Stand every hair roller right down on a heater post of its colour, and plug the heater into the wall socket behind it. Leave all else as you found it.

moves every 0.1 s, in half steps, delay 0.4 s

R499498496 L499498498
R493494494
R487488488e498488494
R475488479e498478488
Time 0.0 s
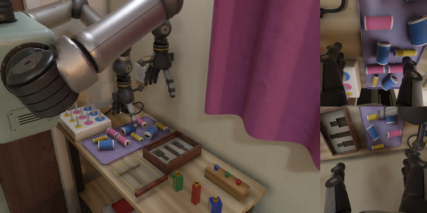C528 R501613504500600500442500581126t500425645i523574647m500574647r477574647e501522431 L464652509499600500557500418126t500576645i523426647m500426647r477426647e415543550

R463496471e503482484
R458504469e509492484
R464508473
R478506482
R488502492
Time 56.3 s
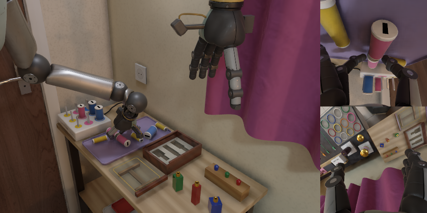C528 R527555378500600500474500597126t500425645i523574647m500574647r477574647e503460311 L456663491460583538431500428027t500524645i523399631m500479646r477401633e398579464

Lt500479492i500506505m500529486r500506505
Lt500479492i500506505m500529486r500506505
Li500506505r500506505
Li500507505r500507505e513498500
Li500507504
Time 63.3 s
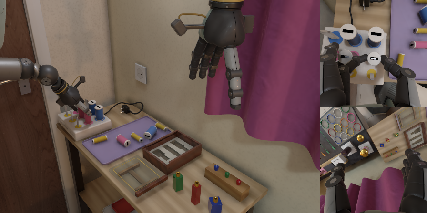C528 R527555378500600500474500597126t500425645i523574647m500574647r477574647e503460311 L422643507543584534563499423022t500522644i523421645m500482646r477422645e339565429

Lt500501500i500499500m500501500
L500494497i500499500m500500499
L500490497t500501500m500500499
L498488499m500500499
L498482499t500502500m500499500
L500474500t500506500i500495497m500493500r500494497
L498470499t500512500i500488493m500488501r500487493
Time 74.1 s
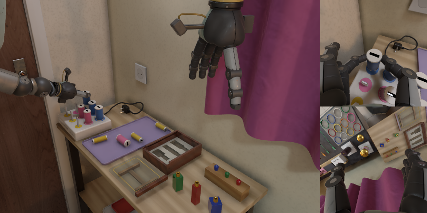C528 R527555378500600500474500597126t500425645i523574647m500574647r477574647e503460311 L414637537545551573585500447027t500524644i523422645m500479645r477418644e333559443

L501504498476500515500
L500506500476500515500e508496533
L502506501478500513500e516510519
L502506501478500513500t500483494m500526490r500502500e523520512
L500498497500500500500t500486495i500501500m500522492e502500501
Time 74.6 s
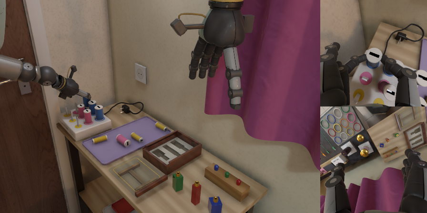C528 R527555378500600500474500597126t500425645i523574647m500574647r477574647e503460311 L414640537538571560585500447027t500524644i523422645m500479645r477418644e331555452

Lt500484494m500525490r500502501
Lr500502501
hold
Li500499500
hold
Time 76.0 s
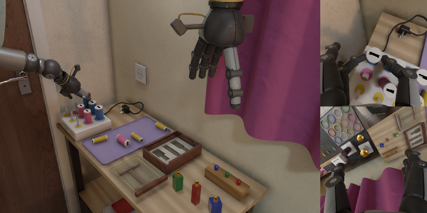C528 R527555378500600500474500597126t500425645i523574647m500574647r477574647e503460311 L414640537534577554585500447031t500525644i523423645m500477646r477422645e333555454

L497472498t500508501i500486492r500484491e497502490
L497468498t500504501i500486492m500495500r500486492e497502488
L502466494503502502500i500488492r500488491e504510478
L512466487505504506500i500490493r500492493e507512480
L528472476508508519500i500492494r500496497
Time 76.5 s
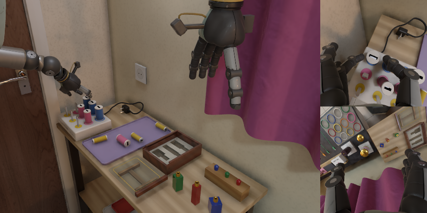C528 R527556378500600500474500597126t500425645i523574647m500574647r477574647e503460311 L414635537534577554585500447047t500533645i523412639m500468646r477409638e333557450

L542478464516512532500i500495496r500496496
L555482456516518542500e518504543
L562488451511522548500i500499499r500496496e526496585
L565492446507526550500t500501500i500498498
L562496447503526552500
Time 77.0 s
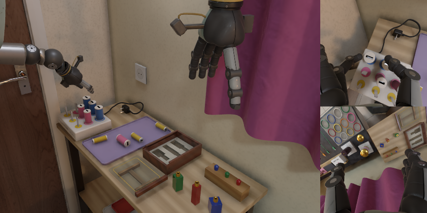C528 R527555378500600500474500597126t500425645i523574647m500574647r477574647e503460311 L420628533527577558580515442048t500534645i523398630m500467646r477402633e334559448

L560496450498528553500
L560498453492530551500
L563498450488532549500
L562498447485534546500
L561504448481536546500
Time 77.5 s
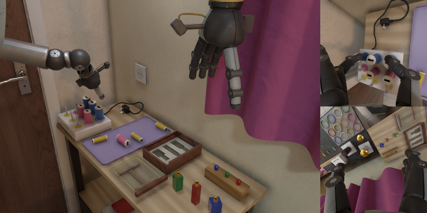C528 R527555378500600500474500597126t500425645i523574647m500574647r477574647e503460311 L438627518501582557544551426049t500534645i523399631m500467646r477398629e348557475

L560510453479538542500
L560516453477540538500
L558520453475540536500
L558528453474540531500
L556534455474542528500
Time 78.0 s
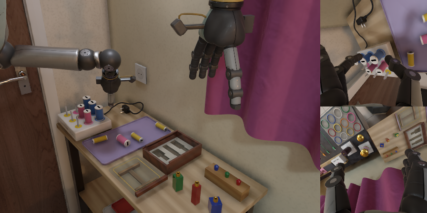C528 R527555377500600500474500597126t500425645i523574647m500574647r477574647e502460311 L453628506484586548498548412049t500534645i523399631m500467646r477398629e372573471

L554542455475542524500
L552548457476540519500
L548554459478540516500
L544558465479538512500
L532556474484530508500
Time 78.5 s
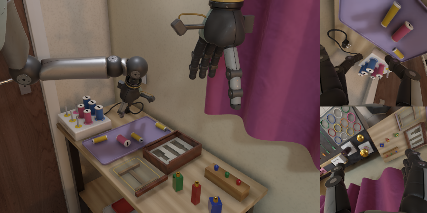C528 R527555378500600500474500597126t500425645i523574647m500574647r477574647e502460311 L469637493475590535453520414049t500534645i523399631m500467646r477398629e395580461

L520548480489518504500
L509530492
L501512496498502499500
L498500499
hold
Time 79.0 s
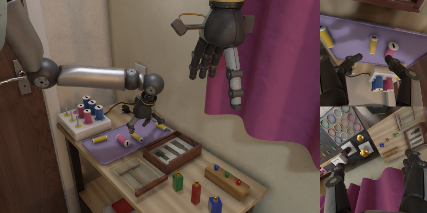C528 R528555377500600500474500597126t500425645i523574647m500574647r477574647e502460311 L480652485474592527428500431049t500534645i523399631m500467646r477398629e408581457

hold
hold
hold
L499498502
hold
hold
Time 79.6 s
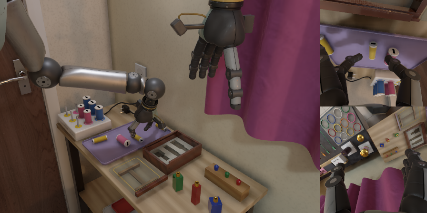C528 R527555377500600500474500597126t500425645i523574647m500574647r477574647e502460311 L480654484474593527427500431049t500534645i523399631m500467646r477398629e409580457

L498500499t500499500i500498498
L498512499t500496500m500504500
L501526498t500492500m500507500
L503528500t500490500m500510500
L500526500t500488500m500511500
L500522500t500488500m500512500
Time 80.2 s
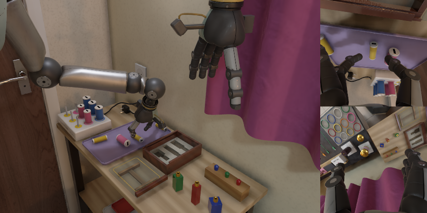C528 R527555377500600500474500597126t500425645i523574647m500574647r477574647e502460311 L480656485474593527427500431046t500533645i523400631m500469646r477398629e409580458

L498518499t500496499i500498498m500504499
L498510499t500490497i500501500m500514495r500503503
Lt500498500i500498498m500502500r500499500
Lt500497499m500504499
Lt500489496i500498498m500515495r500503503
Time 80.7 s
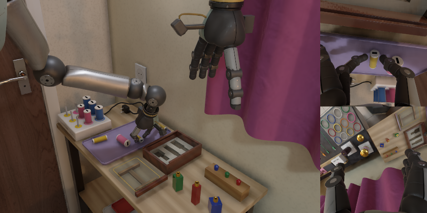C528 R527555378500600500474500597126t500425645i523574647m500574647r477574647e502460311 L481663485474593527427500431020t500520645i523400631m500482646r477398629e412579459

Lt500482492i500502501m500526487r500506505
Lt500480491i500505504m500528485
L498496499t500480491i500505504m500528485r500506505
L497482498502496497500i500503502m500528486r500506505
L497466498504488495500i500502502r500507505
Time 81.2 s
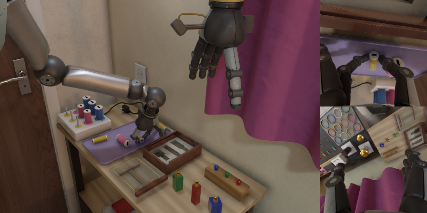C528 R527555377500600500474500597126t500425645i523574647m500574647r477574647e502460311 L481663485474593527427500431016t500518644i523404635m500484646r477400632e412579459

L494446498506478492500i500502501
L494428498508472489500
L488418499511468488500r500504503
L484412501512464487500
L479410502513462482500
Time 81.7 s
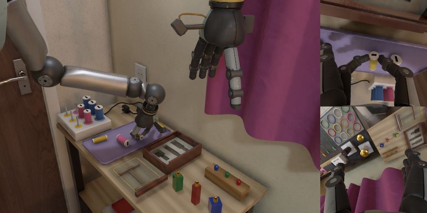C528 R527555378500600500474500597126t500425645i523574647m500574647r477574647e502460311 L481656485475593527434504425015t500517644i523410639m500485645r477410639e408580458

L475412504513460480500t500481492r500499499e468502496
L469416504513460480500
L465422506514460478500
L459426512514460475500
L454432515513460472500
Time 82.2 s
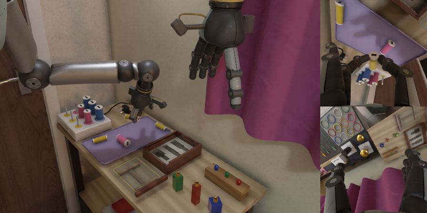C528 R527555378500600500474500597126t500425645i523574647m500574647r477574647e503460311 L475631486481594530469523408015t500517644i523415643m500485645r477414642e398582457

L445442516514462468500
L437452520514462465500
L432464521512466461500
L426474522511468458500
L422486521511474456500
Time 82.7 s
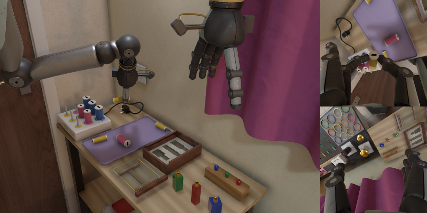C528 R527555378500600500474500597126t500425645i523574647m500574647r477574647e503460311 L465614489492593536508536407015t500517644i523415643m500485645r477415643e382580459

L420496523510478453500
L418506519509484452500
L418514516510488453500e376420402
L416524512512492451500e387400418
L416532509512500451500e407396420
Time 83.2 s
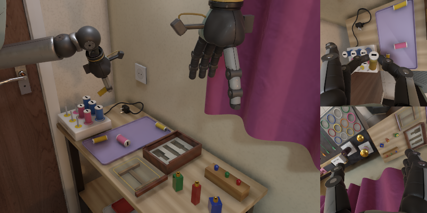C528 R527555378500600500474500597126t500425645i523574647m500574647r477574647e503460311 L443608497521586546550531419015t500517644i523415643m500485645r477415643e347568454

L420542503512504451500e438416419
L424550498512506451500e470448420
L434556495512510454500e501490418
L446556492512512457500e520520433
L464548491512512464500e524530468
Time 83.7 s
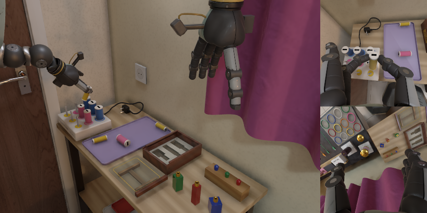C528 R527555377500600500474500597126t500425645i523574647m500574647r477574647e503460311 L424615500550567554563515423015t500517644i523415643m500485645r477415643e320544429

L481538496510508473500
L491520498505504486500
L498506499
hold
hold
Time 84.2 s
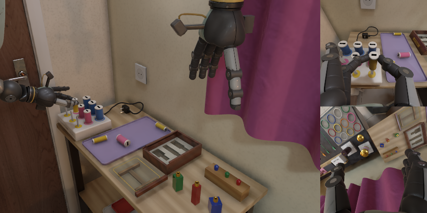C528 R527555377500600500474500597126t500425645i523574647m500574647r477574647e503460311 L412628499574539554559501419015t500517644i523415643m500485645r477415643e324547416

hold
L498498499
L498500499501498498500
L500504497501490498500
L501508498502488501500
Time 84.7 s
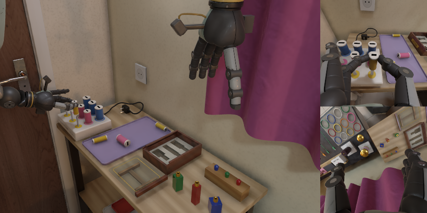C528 R527555377500600500474500597126t500425645i523574647m500574647r477574647e503460311 L412629499575538554558501419015t500517644i523415643m500485645r477415643e324548417

L502508497502492501500
L500508497500496500500
L498508499
L497508500
L498510499
L498510499
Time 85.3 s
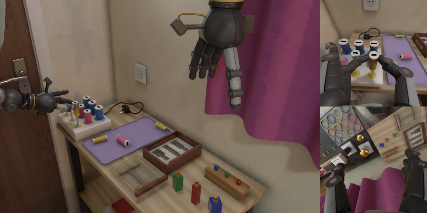C528 R527555377500600500474500597126t500425645i523574647m500574647r477574647e503460311 L412631498571537559563501423015t500517644i523415643m500485645r477415643e327550413

L498510499
L498510499
L498510499
L498508499
L498508499
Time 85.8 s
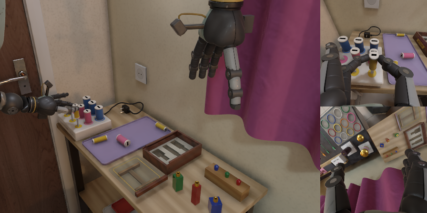C528 R527555378500600500474500597126t500425645i523574647m500574647r477574647e503460311 L412634499571537559564501423015t500517644i523415643m500485645r477415643e328552413

L498510499
L498510499
L498510499
L498510499
L498510499
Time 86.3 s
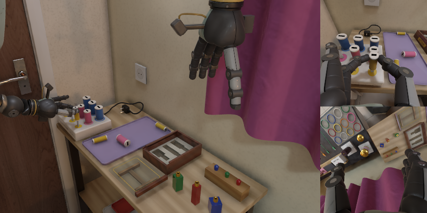C528 R527555377500600500474500597126t500425645i523574647m500574647r477574647e503460311 L412637499571537559564501423015t500517644i523415643m500485645r477415643e329554414

L498508499
L500508500
L498508499
L498510499
L498510499
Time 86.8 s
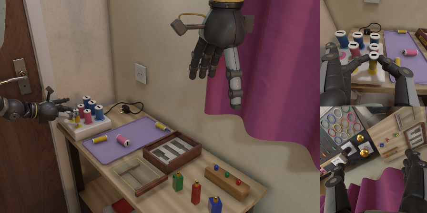C528 R527555377500600500474500597126t500425645i523574647m500574647r477574647e503460311 L412640499571537559564501423015t500517644i523415643m500485645r477415643e330555415

L498510499
L498510499
L498510499
L500508500
L498506499
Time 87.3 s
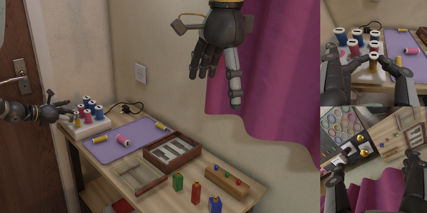C528 R527555377500600500474500597126t500425645i523574647m500574647r477574647e503460311 L412642498571537559564501423015t500517644i523415643m500485645r477415643e332557415

L498498499
hold
hold
hold
hold
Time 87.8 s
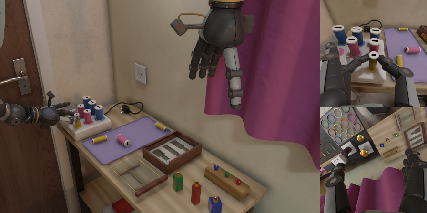C528 R527555377500600500474500597126t500425645i523574647m500574647r477574647e503460311 L412644498571537559564501423015t500517644i523415643m500485645r477415643e332558416

hold
Lt500487495i500497498m500520491r500497498
L497498500t500497499i500499500m500505499r500499500
L497496500t500501500m500499500
hold
L500492500t500501500
L498486499i500501501m500500499r500501501
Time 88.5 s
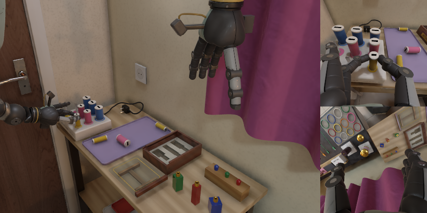C528 R527555377500600500474500597126t500425645i523574647m500574647r477574647e503460311 L412644498571537559564501423016t500518644i523416643m500484646r477416643e332557416

L498480499t500504500i500499499m500497500r500499499
L498476499t500509500i500492495m500491500r500492495
L498472499t500513500i500489492m500488501r500489492
L498470499t500513501i500489493m500487501r500489493
L505470496502500504500t500512501i500487490m500488501r500487490
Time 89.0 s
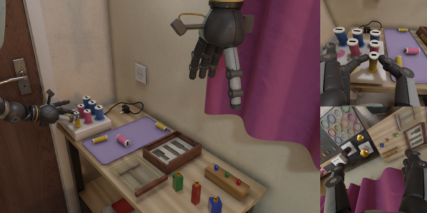C528 R527555377500600500474500597126t500425645i523574647m500574647r477574647e503460311 L412641499571537559564501423022t500521644i523416643m500481646r477416643e331556415

L513474492503502512500t500508500i500491492r500491492
L524482488505506526500i500492493r500492493
L534492485507510538500
L546502482508514549500
L556508479508518556500t500501500
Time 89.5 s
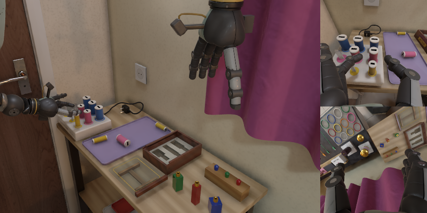C528 R527555377500600500474500597126t500425645i523574647m500574647r477574647e503460311 L414634498570540559563505423052t500535645i523402633m500465647r477402633e328552413

L557510478507522560500
L557512478506526559500
L556514479504528558500e540550547
L554516481501530558500
L553516480500532557500
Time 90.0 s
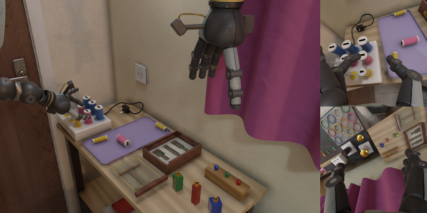C528 R527555377500600500474500597126t500425645i523574647m500574647r477574647e503460311 L426635493554565554541536416056t500538645i523398629m500464647r477398629e330555417

L556514479500534557500
L556516479498536556500e584550618
L557518478494536555500e596536652
L554518481492536554500e610524643
L555518484491536556500e620520600
